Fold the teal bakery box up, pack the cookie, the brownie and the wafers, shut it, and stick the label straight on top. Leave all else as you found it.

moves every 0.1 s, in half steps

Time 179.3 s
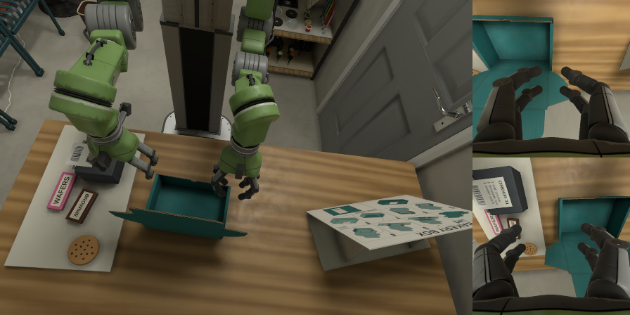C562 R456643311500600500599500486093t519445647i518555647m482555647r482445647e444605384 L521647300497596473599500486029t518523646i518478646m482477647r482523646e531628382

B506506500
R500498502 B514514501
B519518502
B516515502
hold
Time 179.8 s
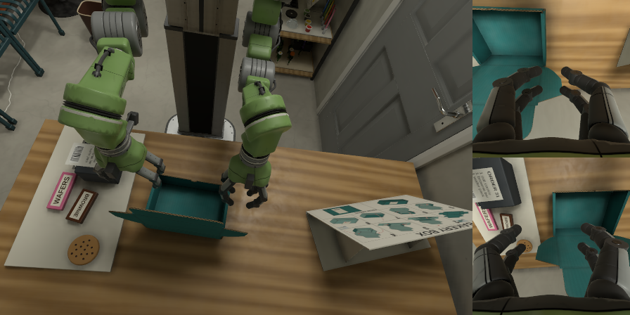C562 R462644304500600500599500486093t519445647i518555647m482555647r482445647e450605376 L527648293497596473599500486029t518523646i518478646m482477647r482523646e536628376

hold
hold
hold
R497498505 L497498505
hold
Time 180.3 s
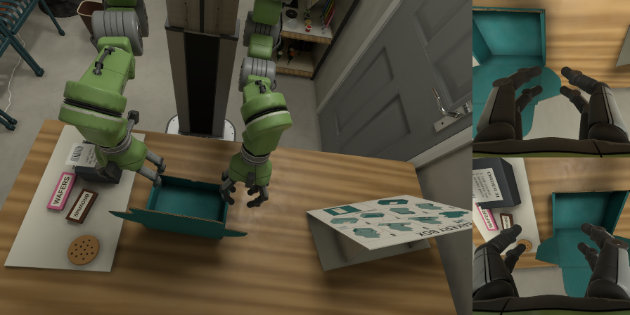C562 R461643306500600500599500486093t519445647i518555647m482555647r482445647e450605377 L526647295497596472599499486029t518523646i518478646m482477647r482523646e536628376

hold
hold
hold
hold
L497496507
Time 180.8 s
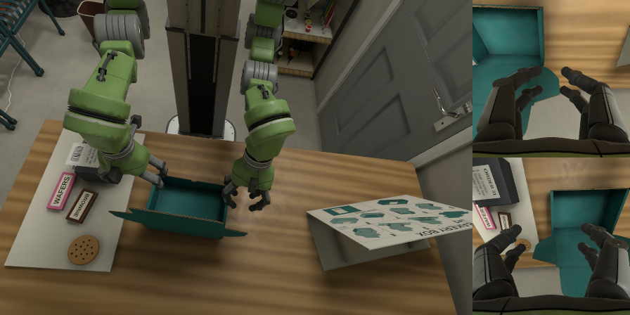C562 R463643304500600500599500486093t519445647i518555647m482555647r482445647e450605377 L528648293497596473599500486029t518523646i518478646m482477647r482523646e537628376

R498506502e501508494 L498506502e499506496
R500520498e501520494 L500520500e499520496
R500536498e499536496 L502536500e499536496
R500546502e500546498 L500546500e500546498
R501556504e500556500 L500556502e500554500
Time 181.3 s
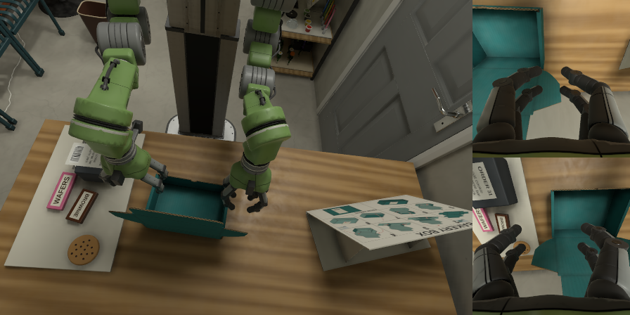C562 R462649304500600500599500486093t519445647i518555647m482555647r482445647e450612377 L528653293497596473599500486029t518523646i518478646m482477647r482523646e537634376

R501552504e500554498 L499554504e500552500
R499550504e499550496 L499550504e500550498
R500546502e499548496 L498544502e499548496
R500546502e499548496 L500544502e499546496
R500542502e499544496 L500542502e499544496
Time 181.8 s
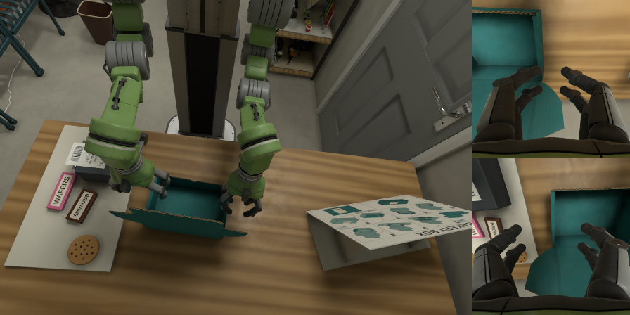C562 R462663304500600500599500486093t519445647i518555647m482555647r482445647e450625377 L527668293497596473599499486029t518523646i518478646m482477647r482523646e537647376

R498542502e500544498 L500542502e500544498
R498542502e500542498 L500540502e499542496
R500534502e499536496 L498532502e499536496
R500518502e501524496 L498518502e501526494
Le499512494
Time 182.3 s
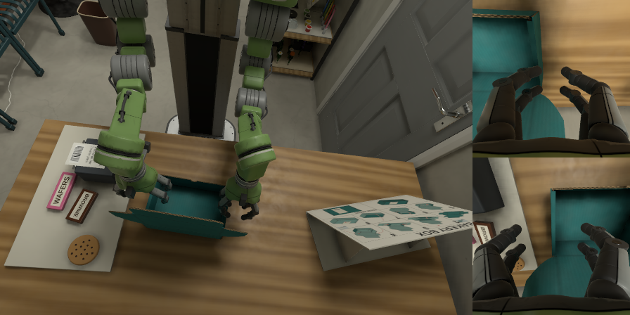C562 R462673304500600500599500486093t519445647i518555647m482555647r482445647e450635376 L527677293497596473599500486029t518523646i518478646m482477647r482523646e537657376

hold
hold
hold
hold
R469500509 L518498499511502504500
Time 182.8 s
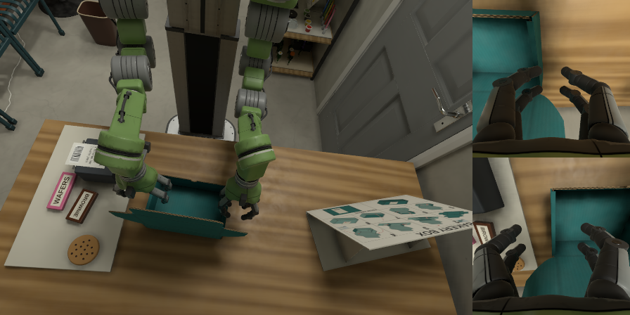C562 R462673304500600500599500486093t519445647i518555647m482555647r482445647e450635376 L527677293496596473599500486029t518523646i518478646m482477647r482523646e536658375

R435498514500498500500 L536494497522502509500
R408498520500496500500 L550492497528502512500
R396500519500496500500 L554494498533502515500
R389502518500496500500e458520506 L552494498530504514500
R392502508500496500500 L542494498524502511500
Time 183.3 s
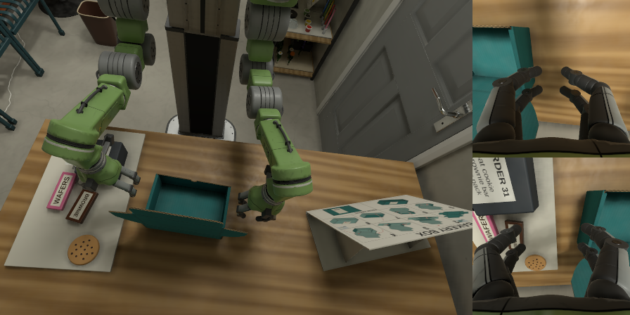C562 R437673308501600500599499489093t519445647i518555647m482555647r482445647e441637380 L540676293485599499598515485029t518523646i518478646m482477647r482523646e544642367

R412504479500496502500 L524498500513502506500
R434502447e471490442 L508500503505500503500
R458502417500498502500e478478418 L500500502
R471502397498498500500e482474404
R480502388498496500500
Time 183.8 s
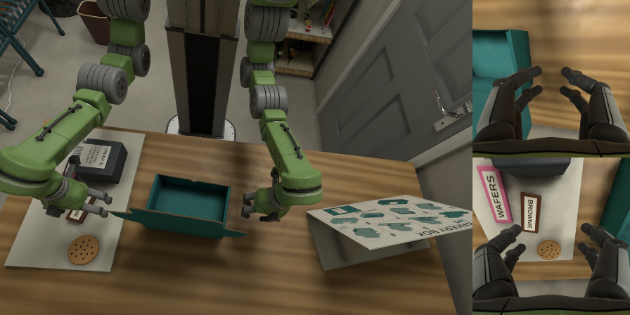C562 R423674290501600501600499492093t519445647i518555647m482555647r482445647e434634365 L542676293483598502597518486029t518523646i518478646m482477647r482523646e546638364

R482502387
R485510399496498503500
R488522415e497490454 Le499476504
R494536446
R498544474496498501500
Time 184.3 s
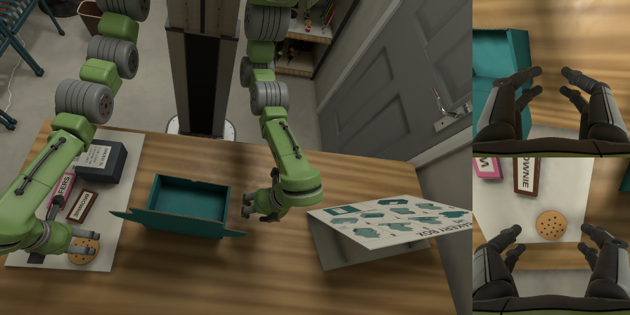C562 R420680269500600502600500493093t519445647i518555647m482555647r482445647e431627345 L542676293483598502597518486029t518523646i518478646m482477647r482523646e546635365

R501536492
hold
hold
hold
hold
hold
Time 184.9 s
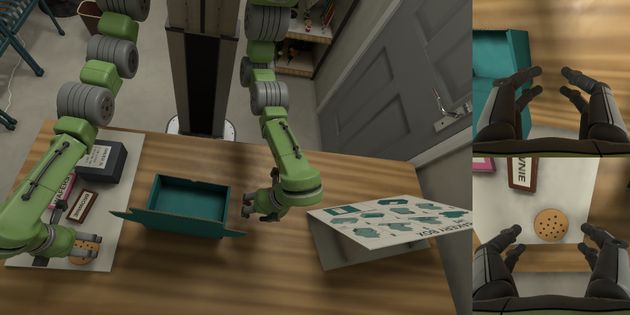C562 R420683268500600500600500494093t519445647i518555647m482555647r482445647e431629344 L542676293483598502597518486029t518523646i518478646m482477647r482523646e546635365

hold
R503498504
hold
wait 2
R501524504
R501548504
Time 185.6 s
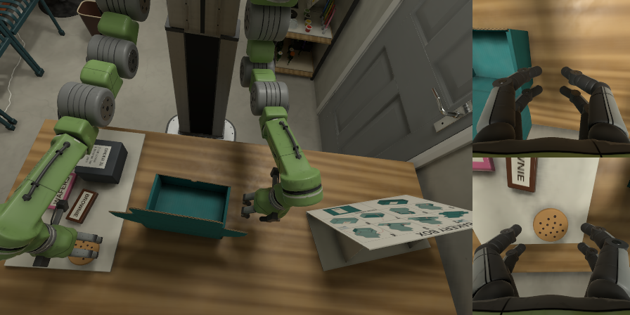C562 R420685268500600500600500494093t519445647i518555647m482555647r482445647e431630344 L542676293483598502597518486029t518523646i518478646m482477647r482523646e546635365

R501556504
R498544502
R498538502
R501532504
R501518504
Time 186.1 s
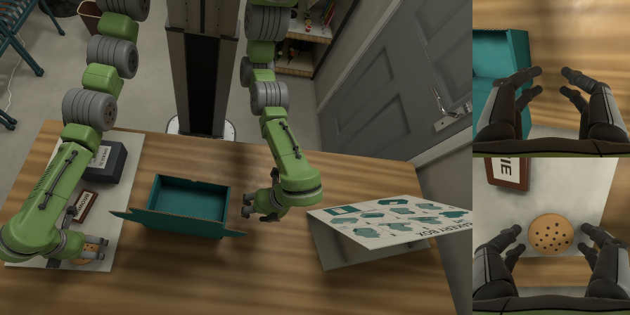C562 R420697268500600500600500494093t519445647i518555647m482555647r482445647e431635345 L542676293483598502597518486029t518523646i518478646m482477647r482523646e546635365

hold
hold
hold
Rt500503500i500497500m500498500r500502500
Rt500509500i500491500m500492500r500508500
Rt500512500i500488500m500488500r500512500
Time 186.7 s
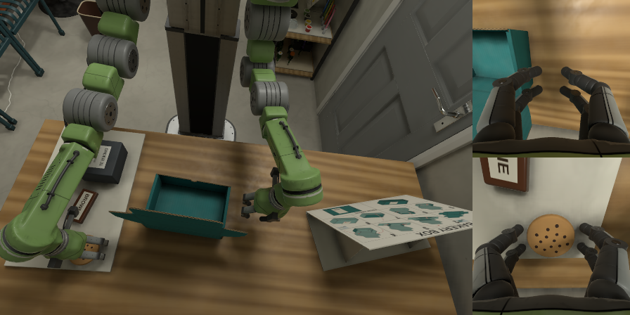C562 R420697268500600500600500494084t519451647i518551646m482552647r482447647e431635345 L542676293483598502597518486029t518523646i518478646m482477647r482523646e546635365

Ri500488500m500488500r500512500
Rt500506500i500489500m500488500r500512500
Ri500495500m500495500r500505500
Rt500491500i500500501m500501500r500505500
Rt500496500i500496500m500496500
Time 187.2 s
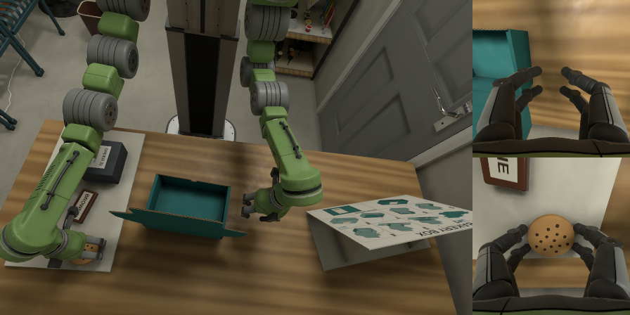C562 R420697268500600500600500494071t519456647i518543647m482544647r482456647e431635345 L542676293483598502597518486029t518523646i518478646m482477647r482523646e546635365

Rt499500500i500491500m500491500r500509500
Rt500504500
Rt500505500i500490499m500491499r500510499
hold
R499500506
R501490506t500502500
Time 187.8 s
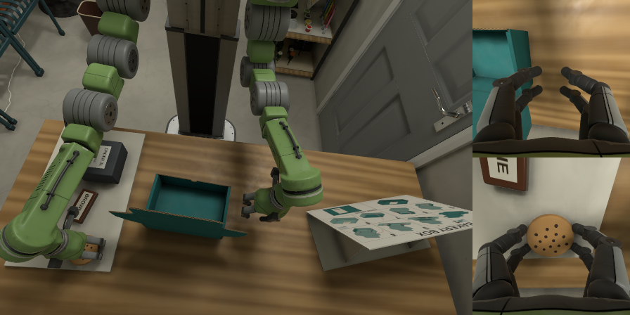C562 R420697268500600500600500494069t518455647i518540647m482541647r482456646e431635345 L542676293483598502597518486029t518523646i518478646m482477647r482523646e546635365

R501476506
R501454504
R501440504
R501434504
R501442504
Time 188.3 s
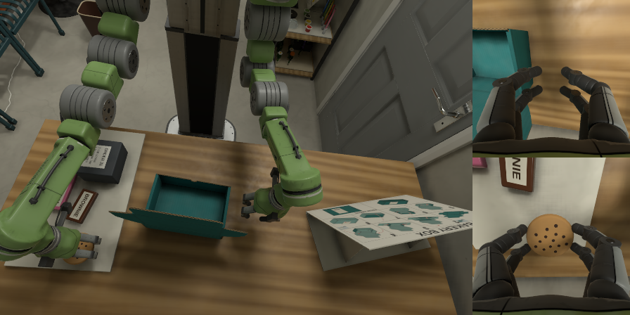C562 R420687268500600500600500494069t518455647i518540646m482541646r482456646e431631345 L542676293483598502597518486029t518523646i518478646m482477647r482523646e546635365

R501462504
hold
hold
hold
R501478504
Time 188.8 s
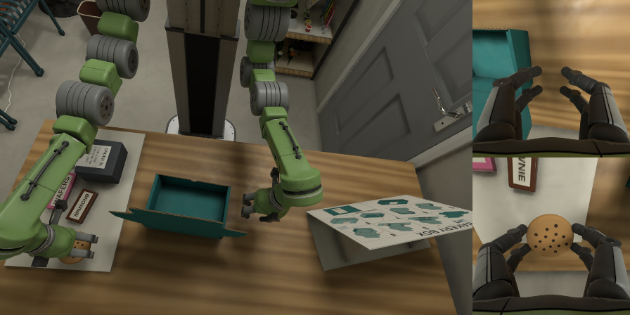C562 R420682268500600500600500494069t518455647i518540646m482541646r482456646e431628344 L542676292483598502597518486029t518523646i518478646m482477647r482523646e546635365

R501460504
R501450504
R501458506
R501472506i500493500
R499488504
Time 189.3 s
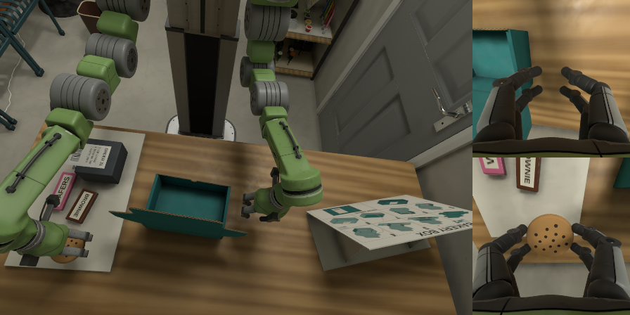C562 R420673268500600500600500494069t518455647i518540647m482541646r482456646e431622344 L542676293483598502597518486029t518523646i518478646m482477647r482523646e546635365

hold
hold
hold
hold
R501494504 L501494504
R501484504e501492496 L501484504e499486494
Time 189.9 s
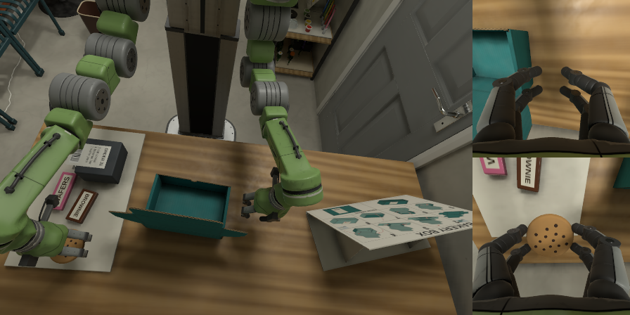C562 R420673268500600500600500494069t518455647i518540647m482541646r482456646e431622344 L542675293483598502597518486029t518523646i518478646m482477647r482523646e546635365

R501468504e502478498 L500470502e499470494
R501454506e502460498 L500454502e499456494
R501442506e502444498 L501442504e499446494
R501442506e502444498 L501442504e499446494
R501446504e501446496 L501446504e499450494
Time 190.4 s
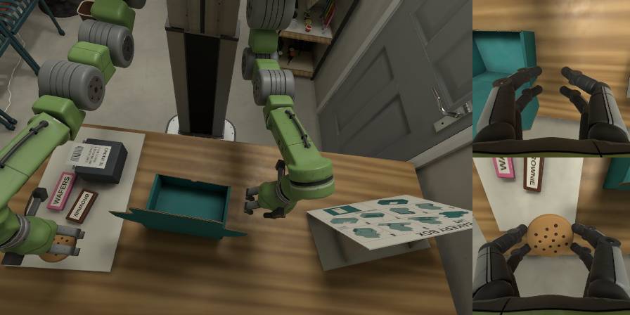C562 R420660268500600500600500494069t518455647i518540647m482541646r482456646e431612344 L542662293483598502597517486029t518523646i518478646m482477647r482523646e546624365

R501454504e502452498 L500456502e499456494
R501454504e500452498 L500456502e499456494
R501452504e500452498 L500454502e499454494
R501452504e500452498 L499452504e499454494
R501454506i501493499m501493500r501510500e500454498 L499456504e499458494
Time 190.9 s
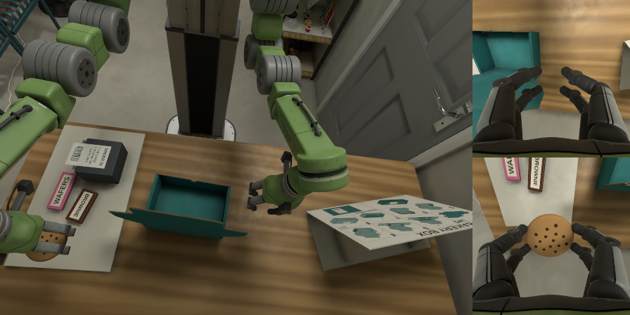C562 R420648268500600500600500494069t518455647i518540647m482541646r482456646e431600344 L542651293483598502597518486029t518523646i518478646m482477647r482523646e546612365

R501462506i501493499m501493500r501510500e500460498 L501464504e499464494
R501476504i501493499m501493500r501510500e502472498 L500476502e499474496
Ri501494499m501493500 Le499490494
R501498504i501494499r501511499e502496498 Le499498494
Ri501494499m501493499r501511499
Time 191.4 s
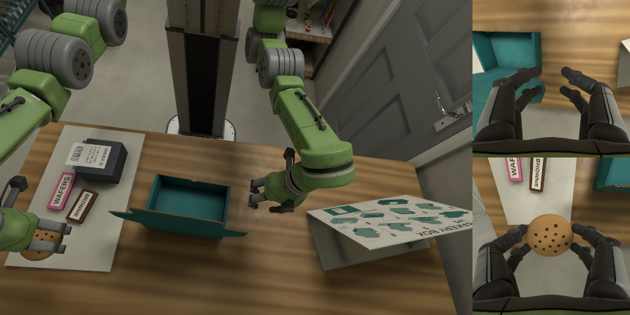C562 R420645268500600500600500494068t518455647i518539647m482541647r482456647e431594344 L542647293483598502597518486029t518523646i518478646m482477647r482523646e546607365

Ri501494499m501493499r501511499
Ri501493499m501493499r501510499
R502506516i501493499m501493499r501510499 L501508506500500498500
R506528540500502500500i501493500m501493500 L501530508499500492500
R512548565i501494500m501494500r501510500 L499556510498500486500
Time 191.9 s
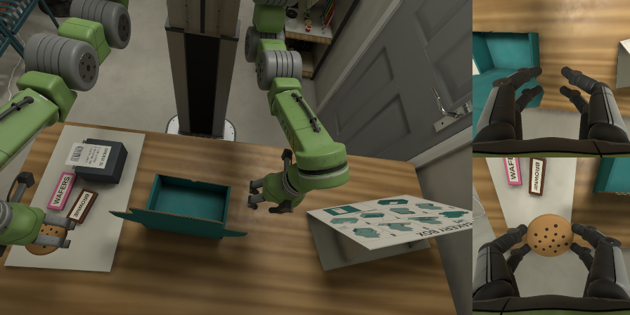C562 R421648272500600500600500493068t518455647i518539647m482541647r482456647e431599347 L542651293486599502598514486029t518523646i518478646m482477647r482523646e545609366

R514558585500502500500i501494500m501494500r501511500 L498574514497500482500
R516558595500502500500i501493499m501493499r501511499 L498582514497500478500
R518560598i501493499m501493499r501510499 L498584514497500476500
R518560598502502500500i501493499m501493499r501510499 L498576512497500478500
R520562596i501493499m501493499r501510499e514572585 L499560510496500484500e491530507
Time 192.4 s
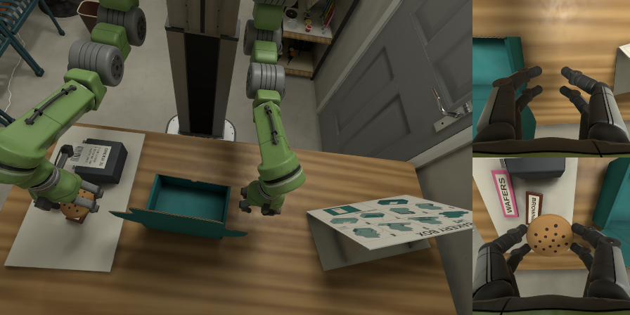C562 R425664296500600499600500491068t518455647i518539647m482541647r482456647e435620368 L542672296504600500599496486029t518523646i518478646m482477647r482523646e541625371

R529556587502502500500i501494499m501494499r501510499e509542545 L501538508497500490500e492522511
R546548568502502500500i501494500m501494500r501511500
R569532544500502500500i501494500m501494500r501511500
R591520517500502500500i501494500m501493500r501510500 L500498500
R606508495502502500500i501493499m501493500r501510499
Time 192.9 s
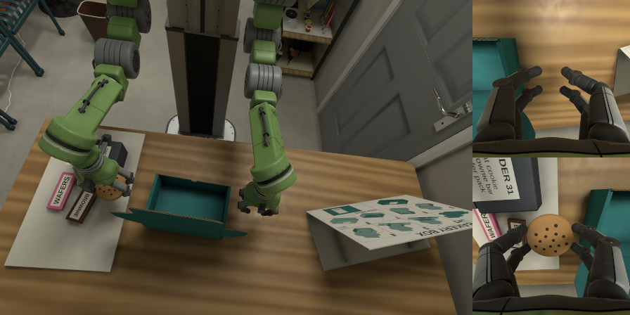C562 R441673307499600499599501490068t518455647i518540647m482541647r482456647e441629383 L542675296507600499599493486029t518523646i518478646m482477647r482523646e540628373

R613502485502502500500i501493499m501493500r501510499
R613502483i501493499m501493500r501510499
R611500486500502498500i501493499m501493499r501510499
R611500486i501493499m501493499r501510499
R611498486500502498500i501494499m501493499r501510499
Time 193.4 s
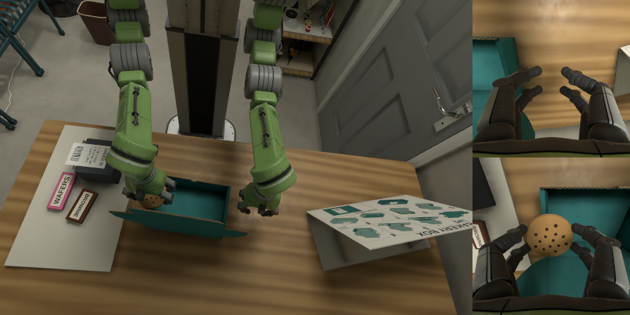C562 R470674303499600500599501488068t518455647i518539647m482541647r482456647e452626378 L542675296507600499599493486029t518523646i518478646m482477647r482523646e540628373

R611500486i501494499m501494499r501511499
R611500486498502498500i501494499m501494499r501511499
R607502486498502498500i501493499m501493499r501510499
R599504486i501493500m501493500r501510500
R579516488i501493500m501493500r501510500
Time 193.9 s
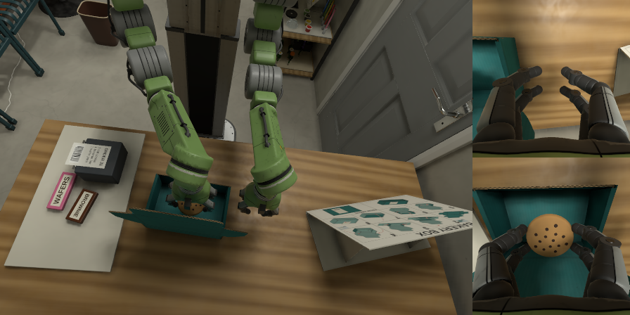C562 R498675298499600500599501486068t518455647i518539647m482541647r482456647e465620370 L542675296507600499599493486029t518523646i518478646m482477647r482523646e540628373

R550538495i501493500m501493500r501510500
R520562499i501493499m501493500r501510499
R502580500i501494499m501493500r501511499
R496580501i501494499m501493500r501511499
R496564503i501494499m501493499r501510499
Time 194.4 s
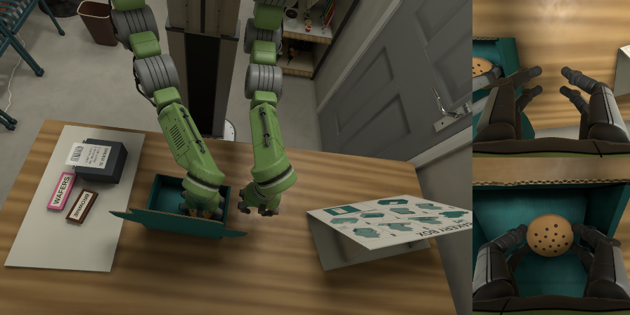C562 R502692298500600500599500486068t518455647i518540647m482541647r482456647e469625368 L542675296507600499599493486029t518523646i518478646m482477647r482523646e540628373

R496544503i501493499m501493499r501510499
R496534503i501493499m501493499r501510499
R496526503i501494499m501494499r501510499
Ri501494499m501494499r501510499e501518496
R498500502500502500500i501494499m501494499r501510499
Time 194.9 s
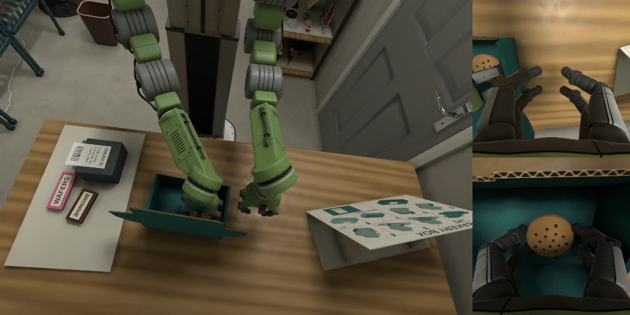C562 R502699298500600500599500486068t518455647i518539646m482541647r482456647e469629368 L542675296507600499599493486029t518523646i518478646m482477647r482523646e540628373

Ri501493500m501493500r501510500
Ri501493500m501493500r501510500
Ri501493500m501493500r501510500
R498500502i501494499m501493499r501510499
R496500503i502494499m502494500r502511499
Ri502494499m502494500r502511499
Ri502493499m502493499r502510499
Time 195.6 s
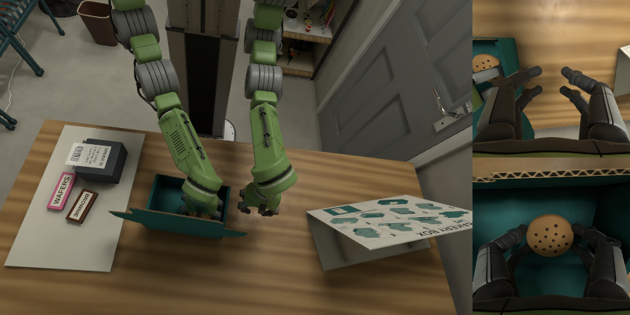C562 R502699298500600500599500486068t518455647i518540647m482541647r482456647e469629368 L542675296507600499599493486029t518523646i518478646m482477647r482523646e540628373

Ri502493499m502493499r502510499
Ri502493499m502493499r502510499
Ri501495500m501495500r501508500
R498500502t500501500i500498500m500498500r500503500
Rt500499500i500501500m500501500r500499500
Ri500501500m500501500r500499500
R498496502t500498500i500502500m500502500r500498500
R498480502t500497500i500503500m500503500r500498500
R498456502t500496500i500503500m500503500r500497500
R498428502t500498500i500506500m500505500r500498500e500484498 Le499498496
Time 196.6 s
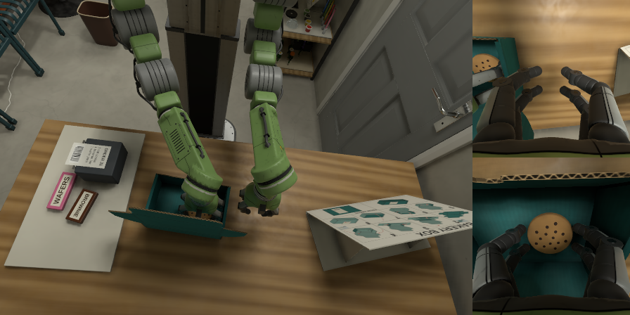C562 R502695298500600500599500486075t518452647i518543646m482544647r482453647e469628368 L542675296507600499599493486029t518523646i518478646m482477647r482523646e540628373

R498408502t500501500r500499500
R498410502t500501500i500504500
R498424502
R498454502
hold
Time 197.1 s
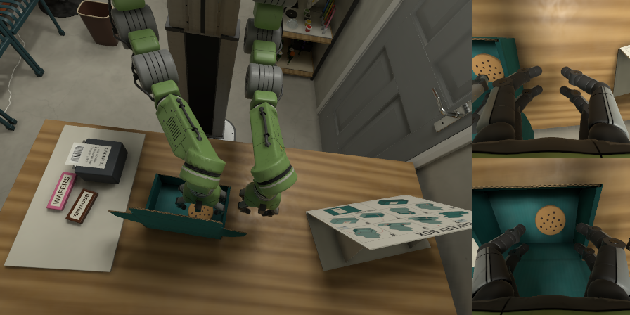C562 R502677298500600499599500486080t518452647i518547647m482548647r482452647e469622368 L542675296507600499599493486029t518523646i518478646m482477647r482523646e540628373

hold
R498498502
R496498503t500502500i500498500m500498500r500502500
R475496506t500505500i500495500m500495500r500505500
R445496510500502500500
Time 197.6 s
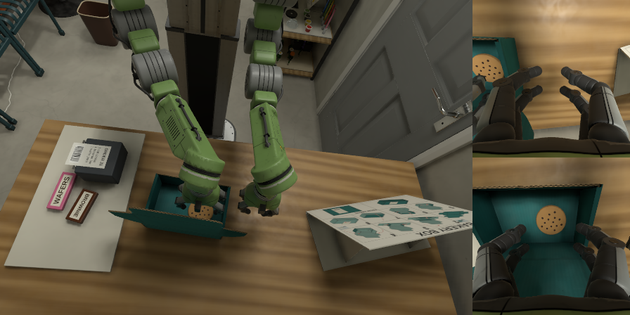C562 R500676298500600500599500486076t518454647i518546647m482546647r482453647e468622368 L542675296507600499599493486029t518523646i518478646m482477647r482523646e540628373

R417496516500504500500t500504500i500495500m500495500r500505500
R400494519500506500500t500503500i500496500m500496500r500505500
R392494520500506500500i500496500m500496500
R391494518500506500500t500511499i500484498m500484498r500516498
R391494518500506500500t500501500i500497500m500497500r500503500
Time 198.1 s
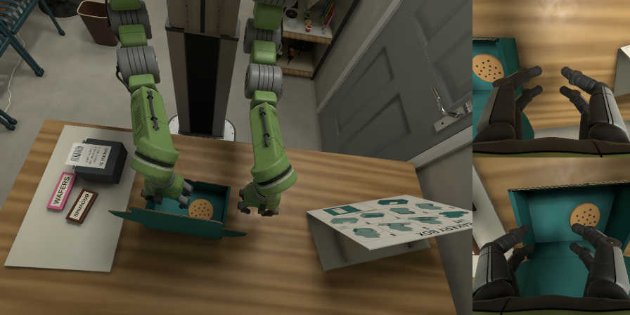C562 R476675302500600499598499481062t518460647i518538646m482538646r482462646e455626376 L542675296507600499599493486029t518523646i518478646m482477647r482523646e540628373

R393494518500506502500t500500499i500502500m500502500r500498500
R394496520502506502500t500496500r500493501
R393494518502506502500
R393494518500506502500
R393494518500506502500
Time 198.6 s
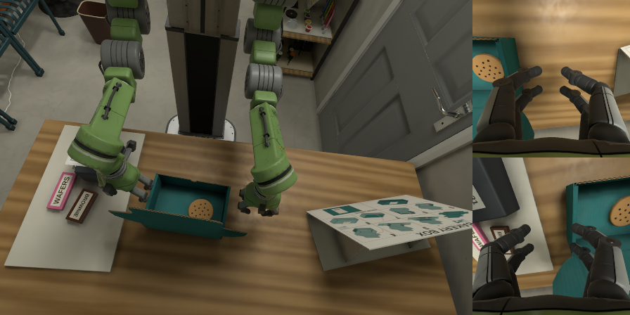C562 R448674306500600499597500476064t518460646i518539646m482540646r482460647e444628382 L542675296507600499599493486029t518523646i518478646m482477647r482523646e540628373

R395496515500506500500
R394496509500506500500
R396498491
R401502474500502502500
R414514464
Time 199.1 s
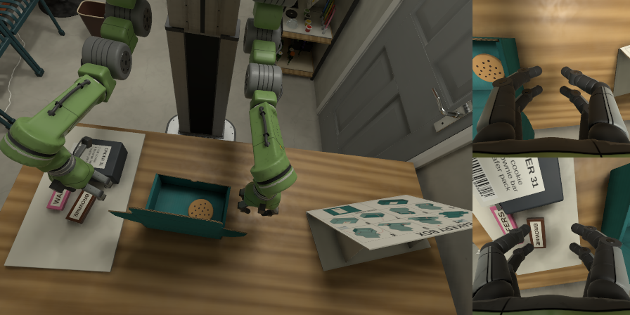C562 R424673306501600500596499472064t518460646i518540646m482540646r482460647e435627380 L542675296507600499599493486029t518523646i518478646m482477647r482523646e540628373

R432528463
R458542474
R480546489
R496532499
R502512502
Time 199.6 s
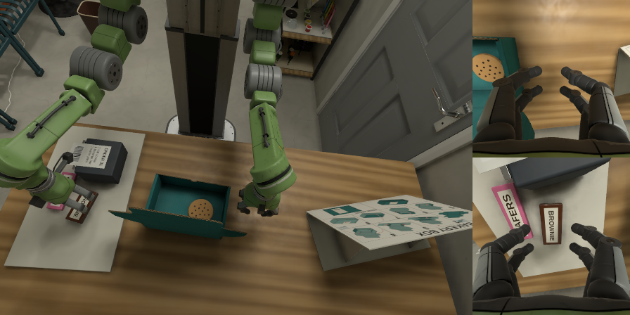C562 R411683299500600500596500472064t518460646i518540646m482540646r482460647e430630374 L542675296507600499599493486029t518523646i518478646m482477647r482523646e540628373

hold
hold
hold
hold
hold
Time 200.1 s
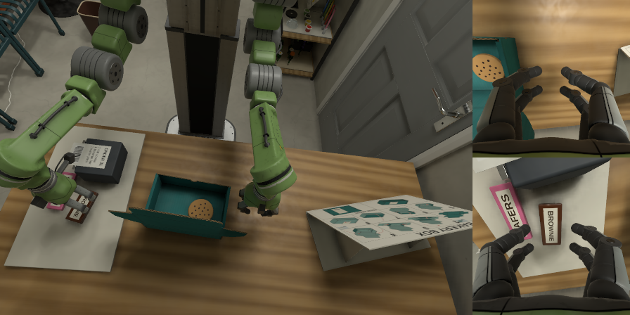C562 R411683299500600500596500472064t518460646i518540646m482540646r482460647e430630374 L542675296507600499599493486029t518523646i518478646m482477647r482523646e540628373

R502498502
hold
hold
hold
R502524500t500501500i500498500m500498500r500502500
R502550500t500506499i500491499m500491499r500509499
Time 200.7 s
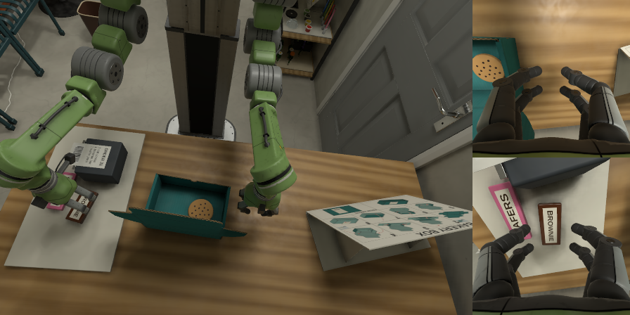C562 R412683299500600500596500472064t518460646i518540646m482540646r482460647e430631374 L542675296507600499599493486029t518523646i518478646m482477647r482523646e540628373

R502556502t500502500i500498500m500498500r500502500
R500544502500498500500t500506499i500493499m500492499r500508499
R500536502t500499501i500503501m500503501r500497501
R501532504
R501520504
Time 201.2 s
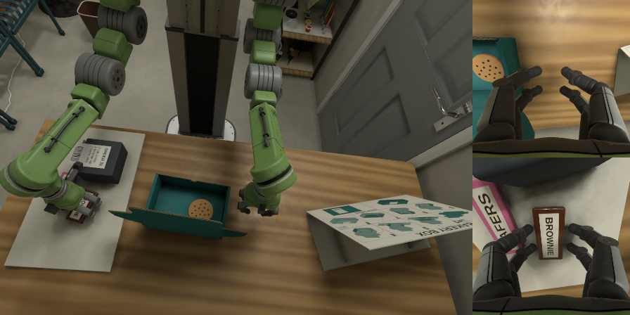C562 R412697299500600500596500473056t518463647i518536646m482536647r482464647e430635374 L542675296507600499599493486029t518523646i518478646m482477647r482523646e540628373

Rr500498500
hold
hold
Rt500503500i500497500m500497500r500503500
Rt500509500i500492500m500491500r500509500
Rt500506500i500495500m500495500r500504500
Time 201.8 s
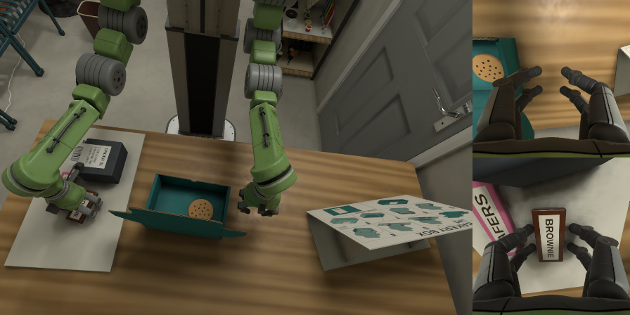C562 R412697299500600500596500473051t518467647i518534647m482534647r482466647e430636374 L542675296507600499599493486029t518523646i518478646m482477647r482523646e540628373

Rt500504499i500492499m500492499r500508499
Rt500506498i500490498m500491498r500510498
Rm500491498r500510498
R500498502
R502488502
R502474502
